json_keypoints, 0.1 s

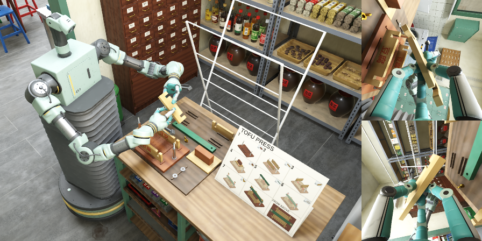R 570 107 206, 6 99 -10, -64 -4 -77, 18, tips 0 -21 147, 9 6 147, -17 10 147. L 548 144 221, 41 -89 -22, 64 11 76, 6, tips 0 19 146, 6 -4 146, -5 -4 146. Base. Camera 1169 -868 1243, -35 63 -69, 87 49 1
{"right": {"points": [562.5, -12.3, 217.5, 582.0, 107.7, 220.1, 557.6, 106.2, 190.9], "thumb": [0.0, -20.6, 146.7], "index": [9.0, 5.6, 147.3], "middle": [-17.2, 10.0, 146.6]}, "left": {"points": [498.8, 249.9, 247.2, 555.8, 144.9, 230.5, 539.5, 142.2, 211.0], "thumb": [0.0, 19.1, 146.4], "index": [5.9, -3.5, 146.0], "middle": [-5.1, -3.9, 146.4]}, "base": [0.0, 0.0, 0.000]}

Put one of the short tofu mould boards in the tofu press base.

{"right": {"points": [562.8, -12.5, 217.5, 576.5, 107.1, 213.2, 563.7, 106.3, 197.9], "thumb": [0.0, -7.3, 140.6], "index": [-5.2, -2.9, 136.7], "middle": [-1.8, 0.7, 137.9]}, "left": {"points": [498.8, 250.1, 247.1, 555.6, 145.0, 229.9, 539.7, 142.4, 211.2], "thumb": [0.0, 5.8, 139.7], "index": [-10.3, 6.0, 134.7], "middle": [12.6, 7.1, 133.5]}}
